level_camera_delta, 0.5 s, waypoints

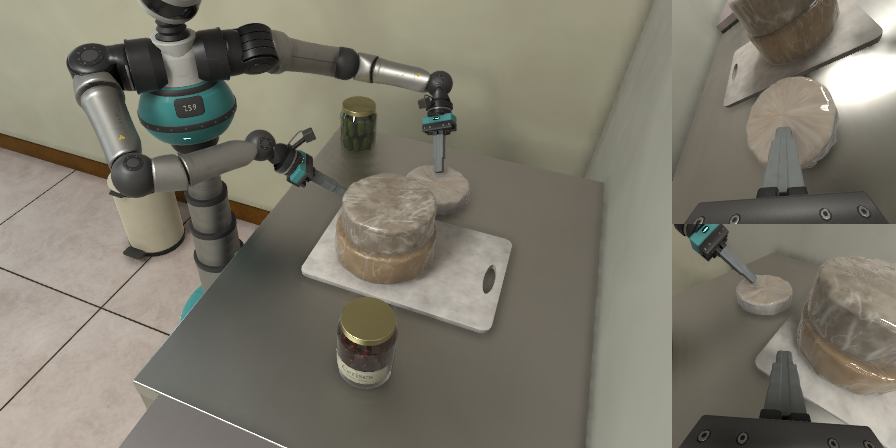R 16 763 980, 80 59 4, 5 0 -100, 0. L 269 781 1101, -3 66 -75, -83 40 39, 0. Camera 1798, 0 66 75, 100 0 0

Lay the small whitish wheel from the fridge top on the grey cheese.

R502501500500500500500 L440518526512538499500
